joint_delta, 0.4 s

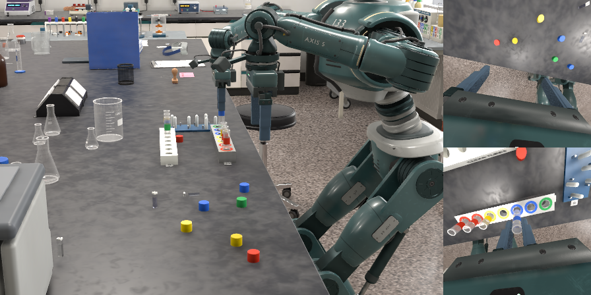R joints 93 63 -100 118 -92 83 -125, 394 -262 124, 0 0 -100, 0 -100 0, 19. L joints 106 83 -90 101 95 -105 18, 387 458 253, 0 -1 -100, -1 -100 1, 110. Torso joints 297. Base. Camera 600 1770 613, -10 -95 -29, -99 10 0

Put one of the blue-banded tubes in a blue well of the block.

R479490460488466451503492 B500500500
